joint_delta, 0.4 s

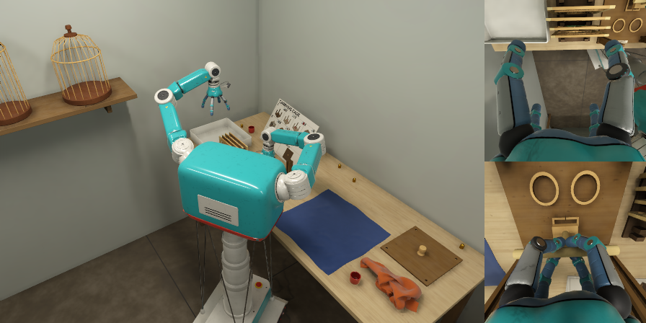R joints 91 18 -86 78 97 -75 62, 437 28 123, -5 5 -100, 97 24 -4, 8, tips 0 -9 122, 10 0 121, 0 13 122, -12 0 122. L joints 104 73 -74 84 -70 107 -39, 471 351 412, 0 0 -100, 24 -97 0, 126, tips 0 73 123, 73 0 123, 0 -73 123, -73 0 123. Torso joints 467. Base. Camera -1057 -614 1353, 71 38 -59, 45 -89 -2

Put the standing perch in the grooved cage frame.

R486492493493487511500492t501515490i484505490m503480488r518505489 L500500500500500500500500 B500500500
